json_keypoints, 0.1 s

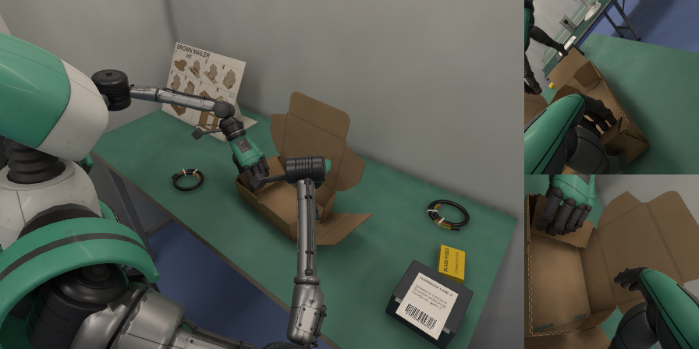R 567 -118 128, 28 -6 -96, 60 79 12, 96, tips 15 -19 119, 21 112 121, 4 114 122, -13 114 118, -28 111 97. L 506 96 54, 6 -5 -100, 4 100 -5, 42, tips 16 -20 125, 21 -78 126, 4 -76 125, -13 -72 122, -28 -74 109. Base. Camera 150 -533 668, 42 65 -63, 82 -57 -5
{"right": {"points": [533.3, -110.2, 243.2, 531.7, -163.7, 121.1, 601.4, -72.0, 135.1], "thumb": [15.2, -19.0, 118.8], "index": [20.8, 112.3, 120.6], "middle": [4.3, 113.6, 121.6], "ring": [-12.5, 114.2, 117.7], "little": [-28.4, 111.2, 97.4]}, "left": {"points": [499.0, 102.6, 173.2, 507.6, 127.1, 52.0, 505.0, 65.2, 55.1], "thumb": [15.6, -20.1, 124.7], "index": [21.1, -78.0, 125.6], "middle": [3.7, -76.3, 125.0], "ring": [-12.7, -71.7, 121.7], "little": [-27.7, -73.6, 109.5]}, "base": [0.0, 0.0, 0.000]}

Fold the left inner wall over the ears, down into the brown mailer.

{"right": {"points": [535.2, -111.1, 240.7, 547.8, -170.5, 122.0, 602.8, -69.1, 133.8], "thumb": [15.2, -19.1, 118.8], "index": [20.7, 112.7, 120.3], "middle": [4.1, 113.8, 120.9], "little": [-28.4, 111.4, 97.3]}, "left": {"points": [499.1, 102.5, 172.2, 507.7, 126.0, 51.1, 505.2, 66.5, 54.1], "thumb": [15.2, -22.0, 124.3], "index": [20.6, -75.9, 125.5], "middle": [4.0, -76.2, 125.7], "ring": [-12.7, -71.8, 121.7], "little": [-27.6, -73.4, 109.5]}}
